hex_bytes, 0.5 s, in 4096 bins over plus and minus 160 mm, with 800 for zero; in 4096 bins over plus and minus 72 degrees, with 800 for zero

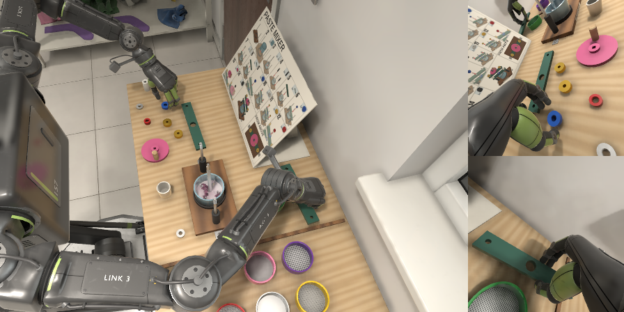R 213 871 402, 2 100 2, 95 -3 31, 29, tips 15 26 124, 24 70 125, 6 70 124, -10 42 56, -22 42 51. L -219 876 768, 0 100 0, -82 0 58, 44, tips 15 -17 124, 23 -76 125, 6 -77 125, -10 -40 66, -21 -39 59. Base. Camera 916, 2 85 53, 100 -2 0

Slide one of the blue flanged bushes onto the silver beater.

70B54031B801805818D9680A7F08028008008008008008008068137F780080080080B8088AF800800800BFB7FF76580080089A80080089A801800800800800800800800800800
